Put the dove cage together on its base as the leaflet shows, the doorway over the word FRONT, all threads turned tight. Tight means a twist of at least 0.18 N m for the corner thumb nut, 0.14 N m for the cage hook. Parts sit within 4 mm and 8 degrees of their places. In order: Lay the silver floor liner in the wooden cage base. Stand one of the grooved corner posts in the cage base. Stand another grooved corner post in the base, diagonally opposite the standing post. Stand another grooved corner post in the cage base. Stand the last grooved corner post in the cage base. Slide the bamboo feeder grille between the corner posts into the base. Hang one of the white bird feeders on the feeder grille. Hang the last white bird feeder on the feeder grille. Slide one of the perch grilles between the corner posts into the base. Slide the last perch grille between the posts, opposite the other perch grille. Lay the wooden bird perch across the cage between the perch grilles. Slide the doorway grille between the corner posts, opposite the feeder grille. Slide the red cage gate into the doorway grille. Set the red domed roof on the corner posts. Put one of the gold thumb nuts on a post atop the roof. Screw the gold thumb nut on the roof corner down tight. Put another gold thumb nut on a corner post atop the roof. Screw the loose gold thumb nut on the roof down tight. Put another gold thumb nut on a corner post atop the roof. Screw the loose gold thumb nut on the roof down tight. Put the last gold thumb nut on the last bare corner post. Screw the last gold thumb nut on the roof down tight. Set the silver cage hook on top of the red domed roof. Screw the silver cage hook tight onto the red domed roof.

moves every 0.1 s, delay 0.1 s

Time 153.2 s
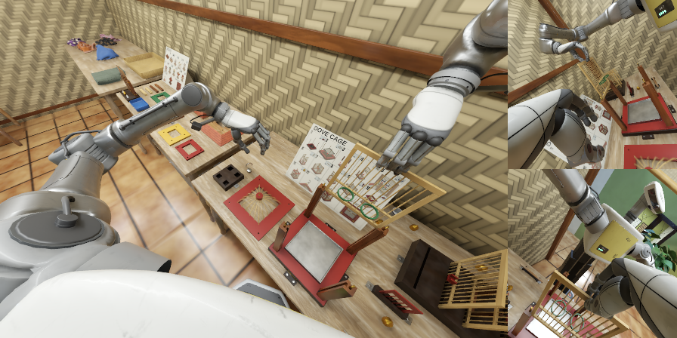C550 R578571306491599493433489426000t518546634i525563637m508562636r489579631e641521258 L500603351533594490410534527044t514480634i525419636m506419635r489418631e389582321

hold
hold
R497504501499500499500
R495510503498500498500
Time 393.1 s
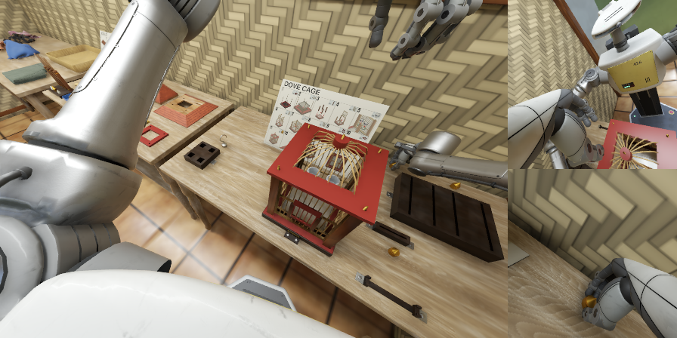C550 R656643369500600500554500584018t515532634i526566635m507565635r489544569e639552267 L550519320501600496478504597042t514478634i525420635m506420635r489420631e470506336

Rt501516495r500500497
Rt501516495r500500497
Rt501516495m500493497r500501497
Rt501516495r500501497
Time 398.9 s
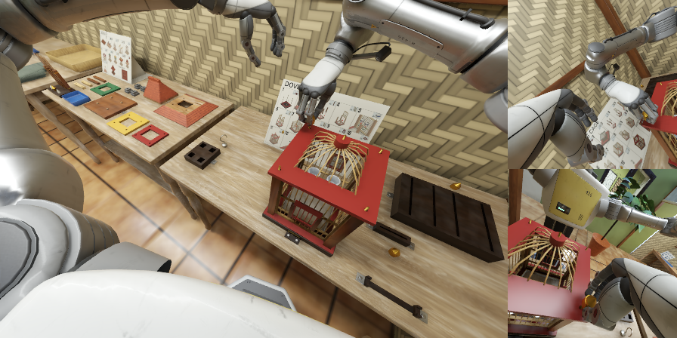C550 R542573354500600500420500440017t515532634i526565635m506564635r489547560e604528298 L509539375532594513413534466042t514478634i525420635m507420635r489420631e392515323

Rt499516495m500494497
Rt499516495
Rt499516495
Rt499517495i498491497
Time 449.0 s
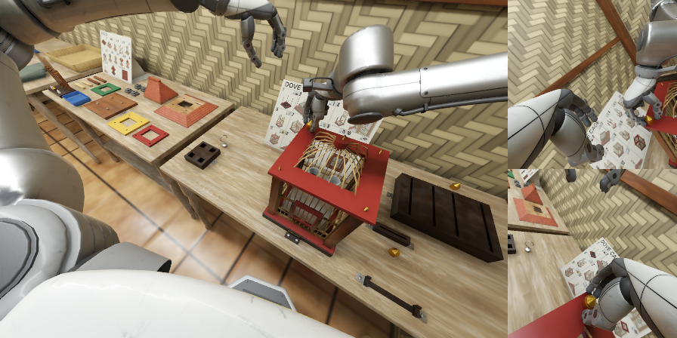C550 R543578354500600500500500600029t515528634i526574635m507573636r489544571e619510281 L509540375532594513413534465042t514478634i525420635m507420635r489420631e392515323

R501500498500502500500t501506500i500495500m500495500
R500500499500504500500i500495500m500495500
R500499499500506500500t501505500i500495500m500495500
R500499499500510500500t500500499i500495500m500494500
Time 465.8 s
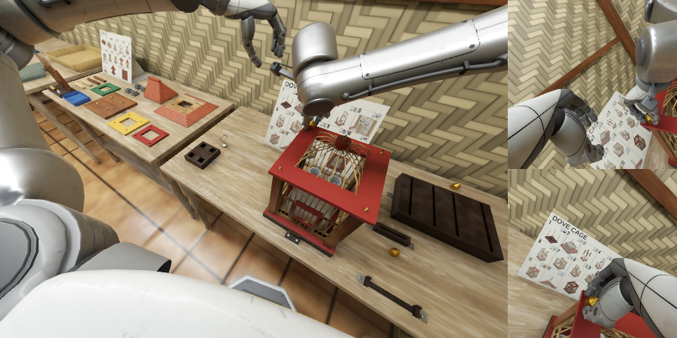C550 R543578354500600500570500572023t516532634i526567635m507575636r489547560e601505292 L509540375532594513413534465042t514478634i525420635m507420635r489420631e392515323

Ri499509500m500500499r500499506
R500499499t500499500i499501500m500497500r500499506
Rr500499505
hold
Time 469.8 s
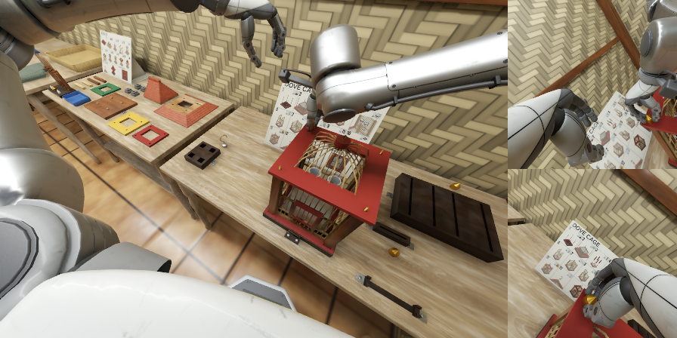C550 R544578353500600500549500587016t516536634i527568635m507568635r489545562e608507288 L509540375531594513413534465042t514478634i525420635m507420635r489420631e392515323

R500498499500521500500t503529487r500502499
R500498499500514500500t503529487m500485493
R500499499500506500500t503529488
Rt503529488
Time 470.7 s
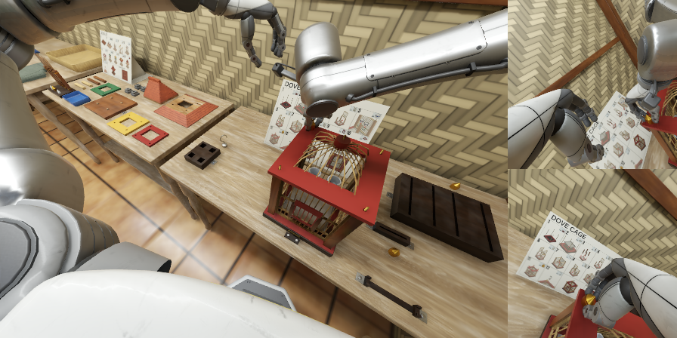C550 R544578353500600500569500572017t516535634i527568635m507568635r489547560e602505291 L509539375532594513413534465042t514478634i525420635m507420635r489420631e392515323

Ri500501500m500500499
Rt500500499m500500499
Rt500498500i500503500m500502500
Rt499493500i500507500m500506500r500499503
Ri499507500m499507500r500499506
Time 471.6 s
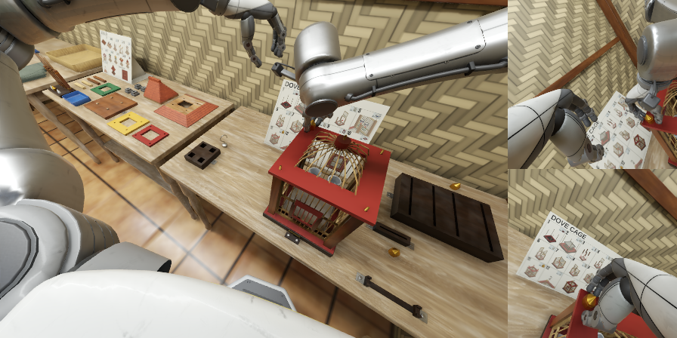C550 R544578353500600500570500572034t515526634i526576635m507576635r489545567e602505291 L509539375532594513413534465042t514478634i525420635m507420635r489420631e392515323

hold
hold
hold
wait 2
R500488498t499497500i500504500m500503500
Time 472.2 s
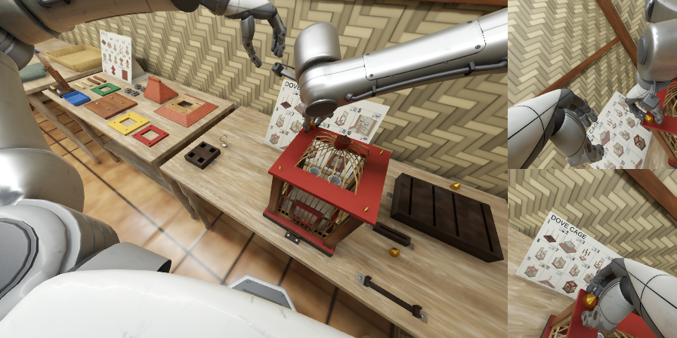C550 R544578353500600500570500572033t515526634i526575635m507575635r489543571e602505291 L509539375532594513413534465042t514478634i525420635m507420635r489420631e392515323

R501476498
R506469498500501500500
R513470498
R527485497500502500500e516494486
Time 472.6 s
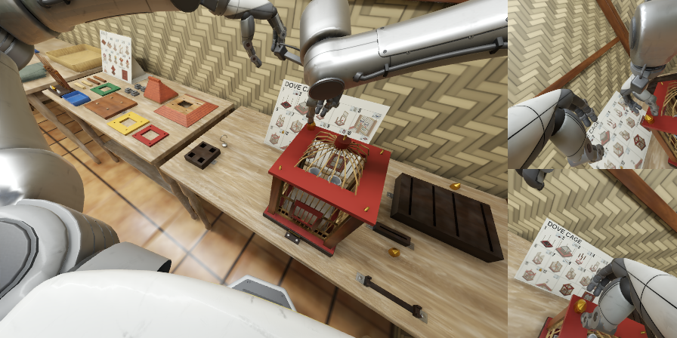C550 R545568353500600500570500571039t514523634i526579635m507578635r489543571e602501289 L509539375532594513413534465042t514478634i525420635m507420635r489420631e392515323

R540503496500504500500e525503485
R548513496500504500500e530511484
R551517495500504500500e532514483
R551518494500505500500e531515482
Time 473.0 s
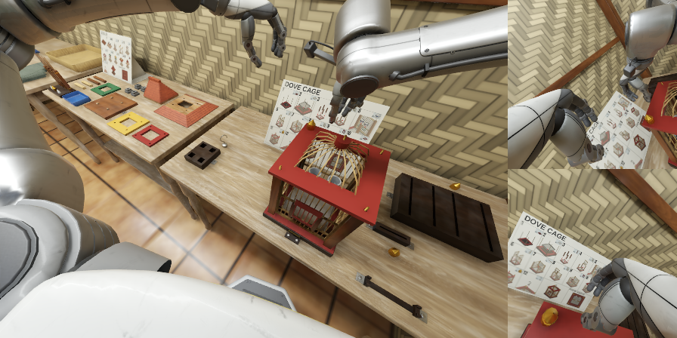C550 R563570352500600500574500567039t514523634i526579635m507578635r489543571e612501282 L509540375532594513413534465042t514478634i525420635m507420635r489420631e392515324

R550518494500505500500e529515481
R550518495500504500500e527515480
R551517495500504499500
R551517495500505500500
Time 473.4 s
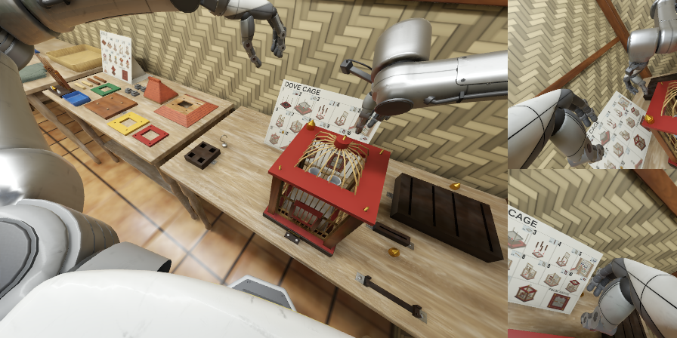C550 R585578351500600500578501562039t514523634i526579635m507578635r489543571e625507273 L509540375532594513413534465042t514478634i525420635m507420635r489420631e392515323

R551518495500505500500
R550518495501505500500e518513481
R549517495501504499500
R549517495500504499500
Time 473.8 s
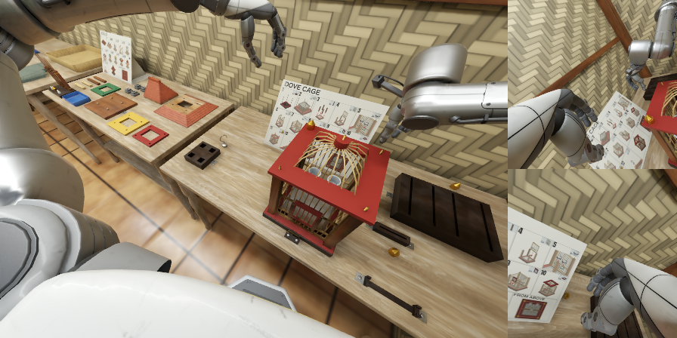C550 R607586349499600500582501557039t514523634i526579635m507578635r489543571e635513263 L509540375532594513413534465042t514478634i525420635m507420635r489420631e392515323

R550517495500505500500
R550518495501505500500e512512485
R550517495501504500500e510511486
R550517495501504499500e509512488
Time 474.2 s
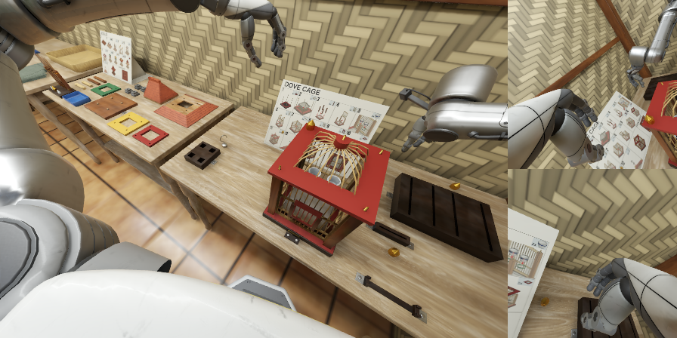C550 R628594347499600500586501551039t514523634i526579635m507578635r489543571e641519255 L509540375532594513413534465042t514478634i525420635m507420635r489420631e392515323

R549517495501505499500e508513490
R549517495500505500500e506511493
R549517496500505500500
R550517496501505499500
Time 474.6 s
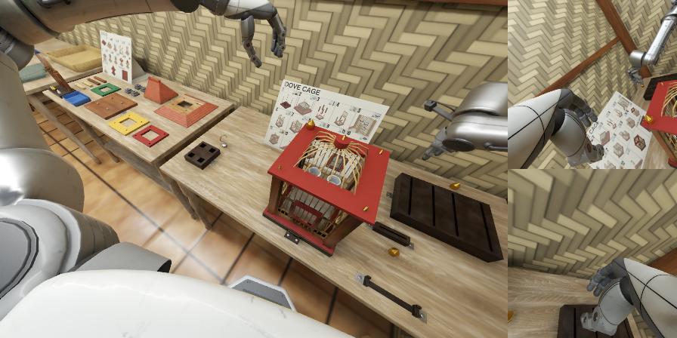C550 R651602346499600499589501545039t514523634i526579635m507578635r489543571e645523250 L509539375531594513413534465042t514478634i525420635m507420635r489420631e392515324

R549517495501504499500
R549516495501504499500
R549516496501505499500e501514505
R549517496501505499500e499513509
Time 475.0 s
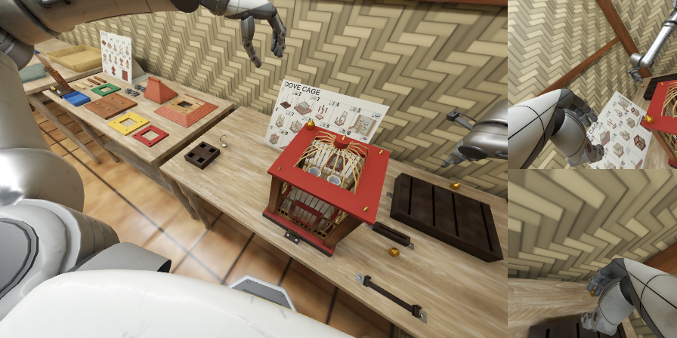C550 R673610344499600499592501539039t514523634i526579635m507578635r489543571e647529248 L509539375531594513413534465042t514478634i525420635m507420635r489420631e392515324

R548517496501504500500e499516511
R548516497501504499500e498519513
R547517496501504499500e497522517
R537522497501504499500e495524517
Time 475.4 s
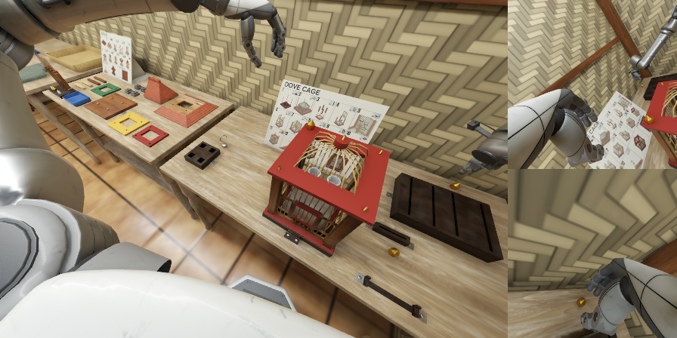C550 R695618342499600499595501533039t514523634i526579635m507578635r489543571e647536251 L509540375531594513413534465042t514478634i525420635m507420635r489420631e392515324

R526525498501503499500e494524517
R512525500
R502521501
R498511500
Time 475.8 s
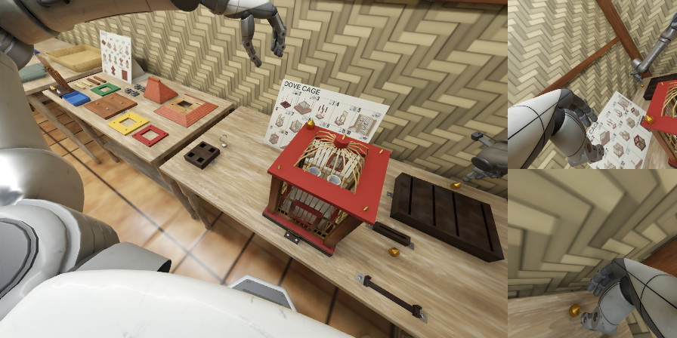C550 R705629341499600499596501530039t514523634i526579635m507578635r489543571e645544256 L509539375531594513413534465042t514478634i525420635m507420635r489420631e392515323

hold
hold
hold
hold
hold
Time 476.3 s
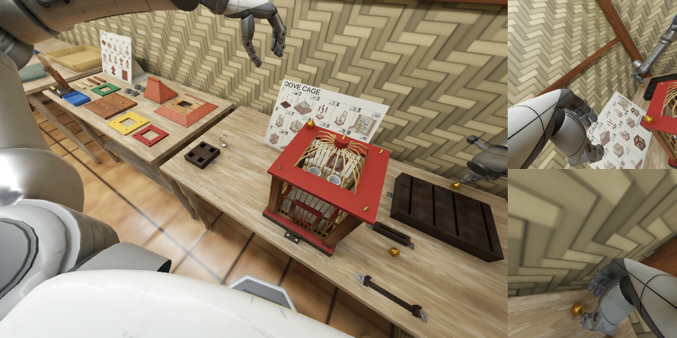C550 R705631342500600500596500530039t514523634i526579635m507578635r489543571e645546257 L509539375531594513413534465042t514478634i525420635m507420635r489420631e392515323

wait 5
R498498500
hold
hold
hold
R497507500
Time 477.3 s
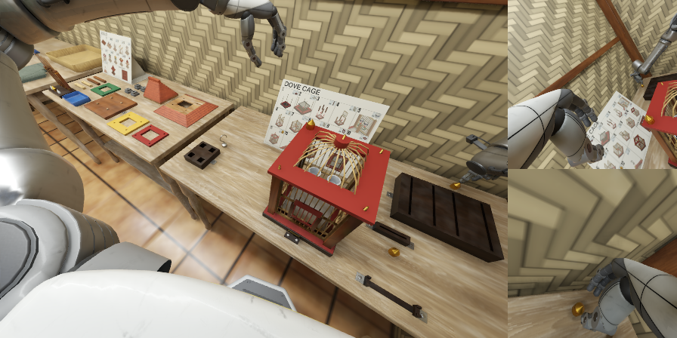C550 R704631342500600500596500530039t514523634i526579635m507578635r489543571e645546257 L509539375531594513413534465042t514478634i525420635m507420635r489420631e392515323

R496516500500501499500
R498522499
R499522499
R498518499
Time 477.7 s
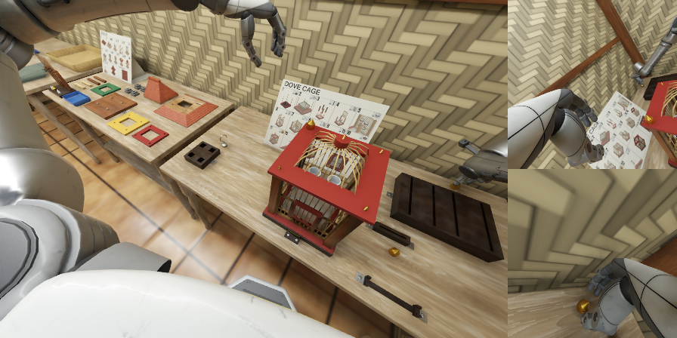C550 R704637342500600500596500529039t514523634i526579635m507578635r489543571e644550259 L509539375531594513413534465042t514478634i525420635m507420635r489420631e392515323

R499512499
R499506499
hold
hold
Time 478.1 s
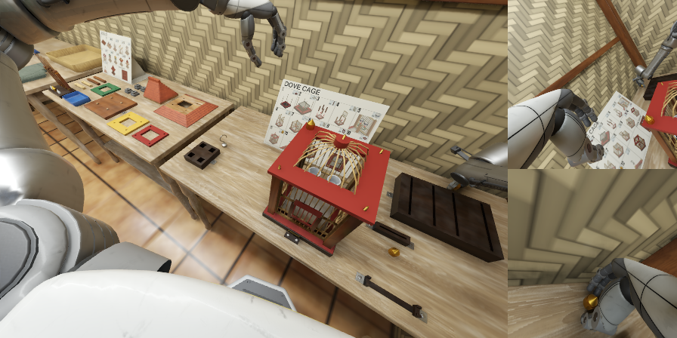C550 R704643342500600500596500529039t514523634i526579635m507578635r489543571e643555260 L509539375531594513413534465042t514478634i525420635m507420635r489420631e392515323

hold
Rt501503500i500497500m500497500
Rt501505500i500495500m500495500
Rm500495500
Ri500495500m500495500
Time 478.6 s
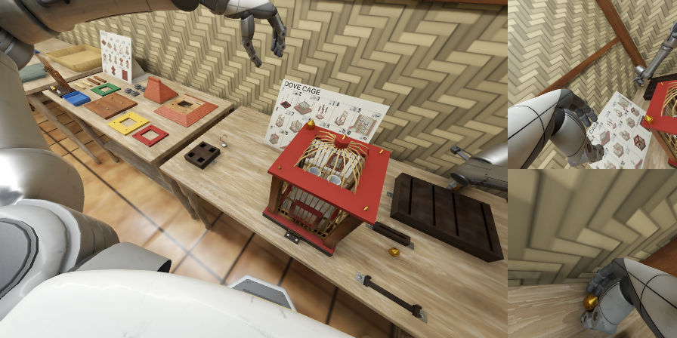C550 R704643342500600500596500529034t514525634i526576635m507575635r489543571e644555260 L509539375531594513413534465042t514478634i525420635m507420635r489420631e392515324

Rt501504500i500495500m500495500
Rt501504500i500495500m500495500
Rt501504500i500494500m500495500
Rt501505500i500494500m500495500
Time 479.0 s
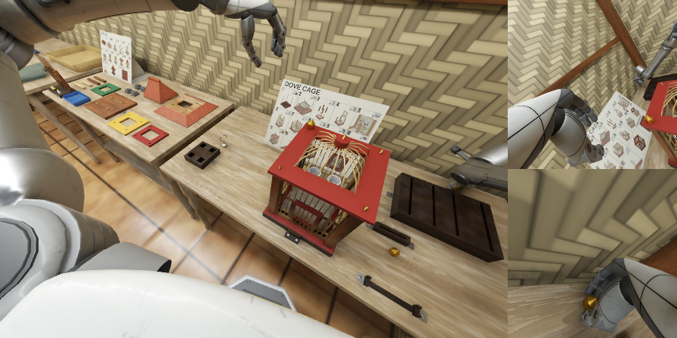C550 R704643342500600500596500529026t515527634i526570636m507569635r489543571e644555260 L509539375531594513413534465042t514478634i525420635m507420635r489420631e392515324

Rt501505500i500494500m500495500
R499500499t501505500i500494500m500495500
Rt500501500m500500499
Rt501508498i499497498m500497498r500500499
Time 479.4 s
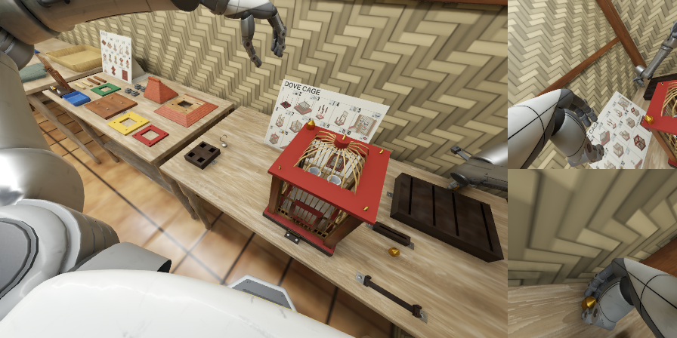C550 R704643342500600500596500529019t515529635i526564636m507564636r489543571e644555260 L509539375531594513413534465042t514478634i525420635m507420635r489420631e392515324

Rt501515496i498494497m500494497r500500497
Rt502520494i498492497m500491497
Rt502519495m500492497r500500497
Rt502518495i498491497r500500497
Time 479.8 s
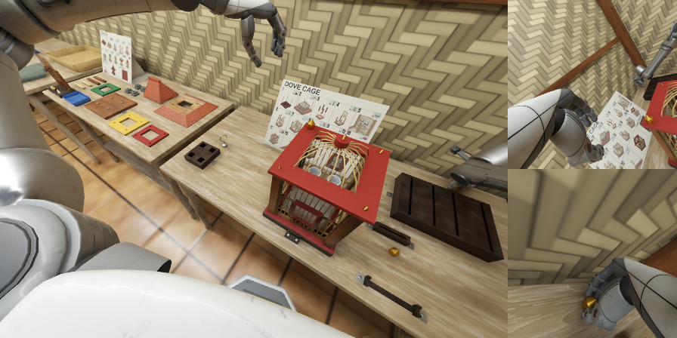C550 R704643342500600500596500529017t515531634i526564635m507564635r489543568e644555260 L509539375531594513413534465042t514478634i525420635m507420635r489420631e392515324

Rt502518495r500500497
Rt502518495r500500497
Rt502518495r500501497
Rt501518495r500501497
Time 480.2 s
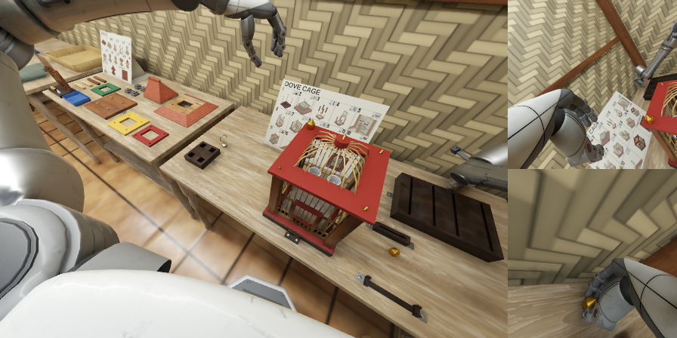C550 R704643342500600500596500529017t515531634i525564635m507564635r489543565e644555260 L509539375531594513413534465042t514478634i525420635m507420635r489420631e392515324

Rt501518495r500501497
Rt501518495r500501498
Rt501518495
Rt501518495r500502499
Rt501518495
Rt501518495
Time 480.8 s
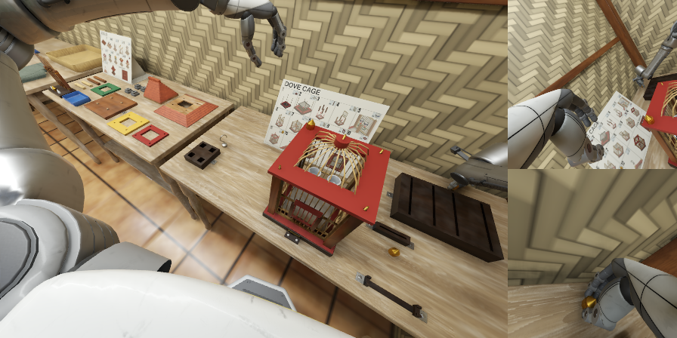C550 R704643342500600500596500529017t515530634i525564635m507564635r489546561e644555260 L509539375531594513413534465042t514478634i525420635m507420635r489420631e392515324

Rt501518495
Rt501518495
Rt501518495
R500494499t501518495
R500483499t501518495
R493474500501496500500t501518495e504480495
R480472502501489500500t501518495e506474487
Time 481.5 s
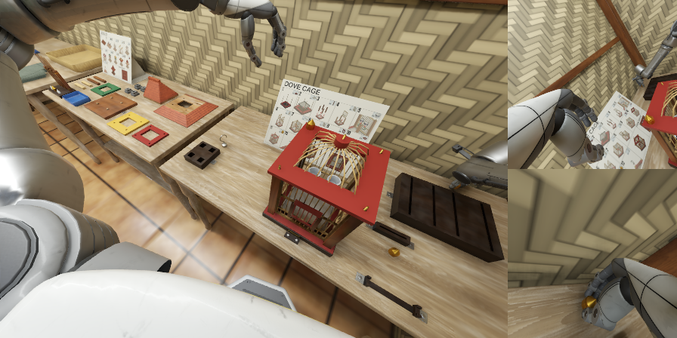C550 R704640342500600500596500529017t515531634i525564635m507564635r489547560e644553259 L509539375531594513413534465042t514478634i525420635m507420635r489420631e392515323

R468474504500481500500t501518495
R458481506499474500500t501518495i499492497
R452486508500470501500t501518495
R450488509500469501500t501518495
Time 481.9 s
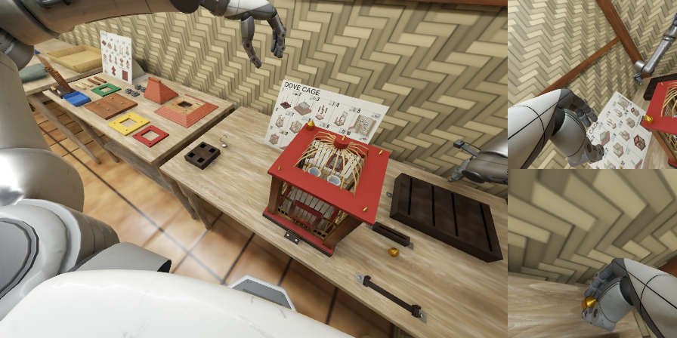C550 R692631345501600500585499553017t515531634i526564635m507564635r489547560e648543251 L509540375531594513413534465042t514478634i525420635m507420635r489420631e392515324

R449488508500469501500t501518495e502488492
R449488508500469501500t501518495e500487495
R450488508500470501500t501518495e498487501
R453488507500471501500t501518495
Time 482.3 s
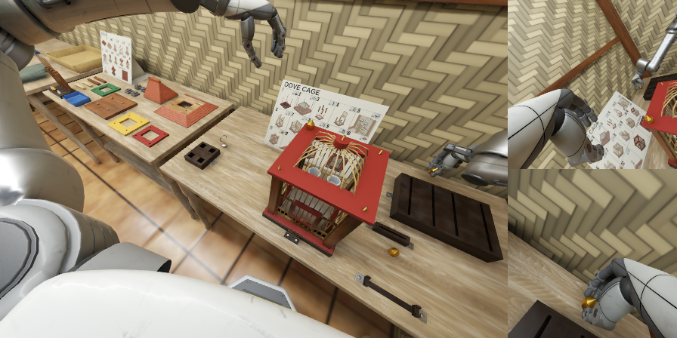C550 R670626349501600500552499585017t515531634i526564635m507564635r489547560e649537246 L509540375531594513413534465042t514478634i525420635m507420635r489420631e392515324

R460490506500475501500t501518495
R470493504500482501500t501518495
R481495503500489501500t501518495
R492498501499495501500t501518495
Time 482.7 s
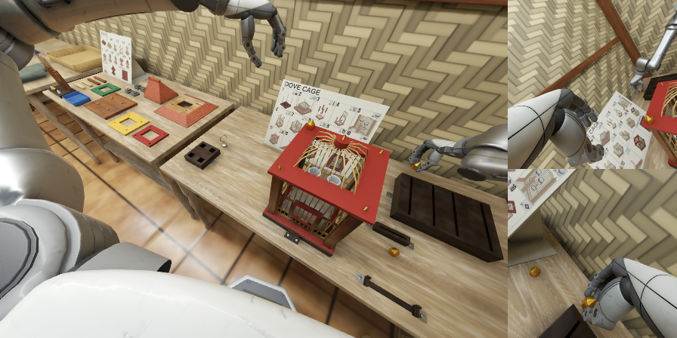C550 R653622352501600501519499598017t515531634i526564635m507564635r489547560e648532246 L509539375531594513413534465042t514478634i525420635m507420635r489420631e392515324

Rt501518495
R499499499t501518495
Rt501518495
Rt501518495 B497501500
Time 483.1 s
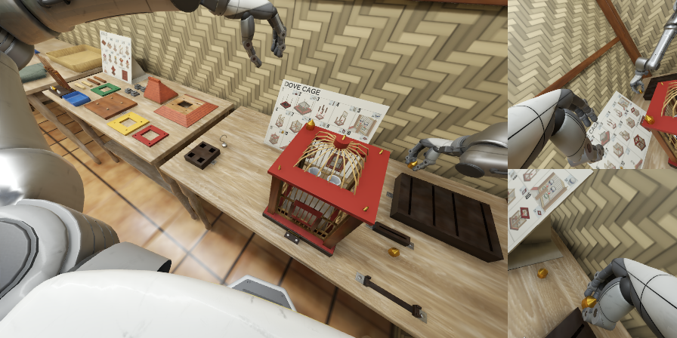C550 R651622352500600500515500599017t515531634i526564635m507564635r489547560e648531247 L509539375531594513413534465042t514478634i525420635m507420635r489420631e392515323

Rt501518495 B489503500
Rt501518495 B477506500
R497495496501500500500t501518495 B466510500
Rt501518495 B456513500
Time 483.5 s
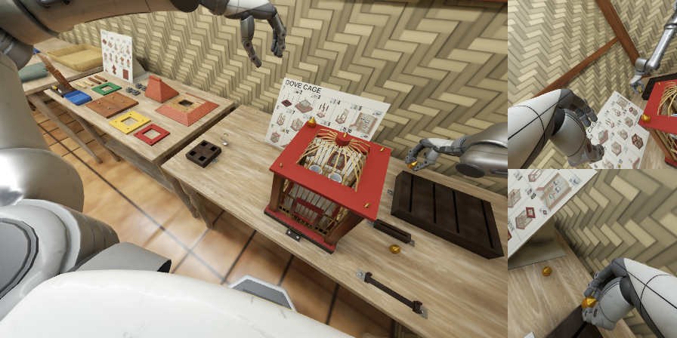C551 R651622351500600499515501599017t515531634i526564635m507564635r489547560e647530245 L509540374531594512413534465042t514478634i525420635m507420635r489420631e390515322

Rt501518495 B448515500
Rt501518495 B442517500
Rt501518495 B440517500
Rt501518495 B439517500
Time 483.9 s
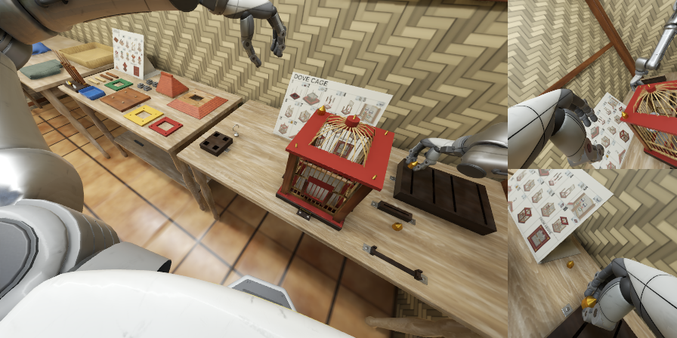C550 R651621352500600500515500599017t515531634i526564635m507564635r489547560e648531246 L509539374531594513413534465042t514478634i525420635m507420635r489420631e391515323

Rt501518495 B441517500
Rt501518495 B446516500
Rt501518495 B453513500
Rt501518495 B462511500
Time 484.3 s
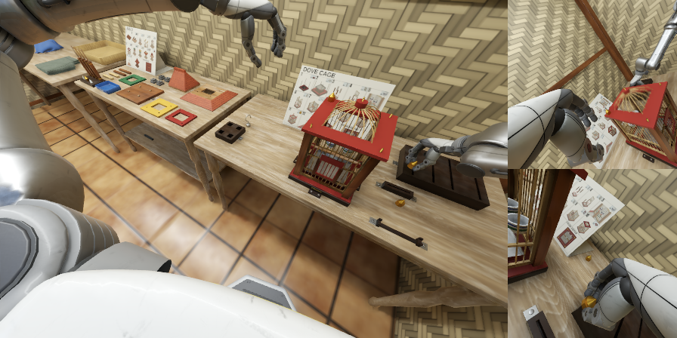C550 R652621352500600500515500599017t515531634i526564635m507564635r489547560e648531248 L509539375532594513413534465042t514478634i525420635m507420635r489420631e392515324

Rt501518495 B473508501
Rt501518495 B485504500
Rt501518495
Rt501518495
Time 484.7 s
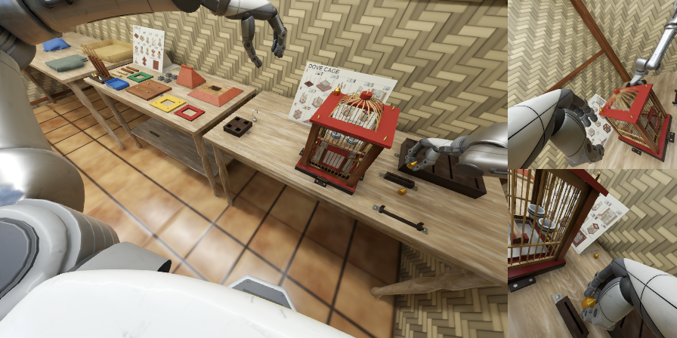C550 R652621353500600500515500599017t515531634i526564635m507564635r489547560e649531249 L510539376532594513413534465042t514478634i525420635m507420635r489420631e393516325

Rt501518495
Rt501518495
Rt501518495
Rt501518495
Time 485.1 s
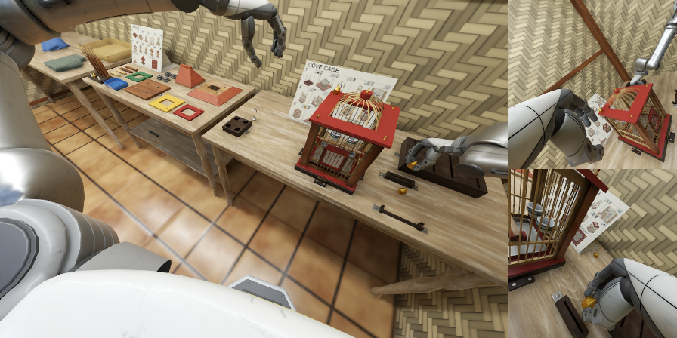C550 R651622352500600500515500599017t515531634i526564635m507564635r489547560e647531246 L509540375531594513413534465042t514478634i525420635m507420635r489420631e391515323

Rt501518495m499492497
Rt501518495
Rt501518495
Rt501518495
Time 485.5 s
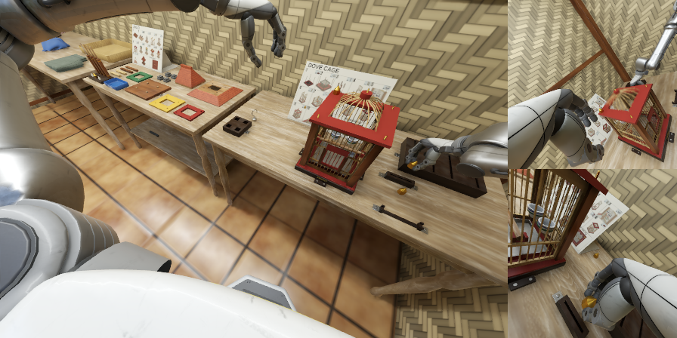C550 R651621352500600500515500599017t515531634i526564635m507564635r489547560e648531247 L509539375531594513413534465042t514478634i525420635m507420635r489420631e392515324

R499493498t501518495 L499494498
R499483499t501518495 L499486498
R499470499t501518495 L499475499
R499458499t501518495 L499464499
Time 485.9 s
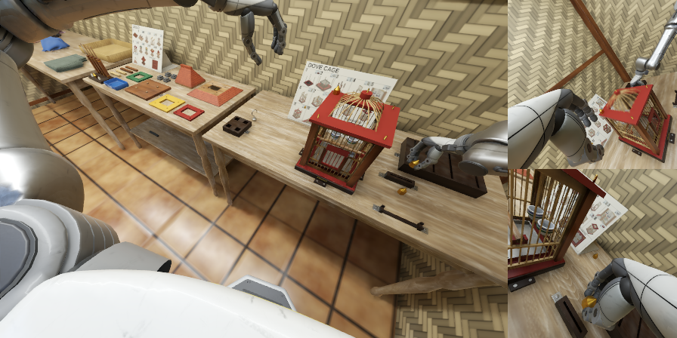C550 R651618352500600500515500599017t515531634i526564635m506564636r489547560e648529246 L509537375531594513413534465042t514478634i525420635m507420635r489420631e392514323

R499450499t500517495 L499457498
R498446499t500517495e494474495 L499453498
R499445499t500517495 L499453499
R499445500t500517495 L499457499e515483501
